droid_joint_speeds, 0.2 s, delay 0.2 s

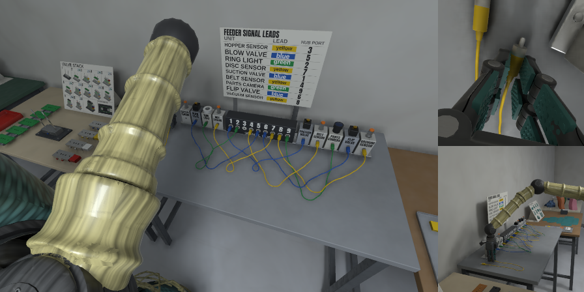R joints 105 -11 38 65 -45 -51 46, 828 198 33, 1 0 -100, 13 -99 0, 14. Torso joints 754. Base. Camera 114 -407 722, 64 30 -70, 37 -93 -7

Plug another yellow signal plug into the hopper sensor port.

[0.16, 0.20, -0.04, 0.28, -0.08, 0.06, 0.16, 1.00, 0.005, 0.000, 0.000, 0.00]
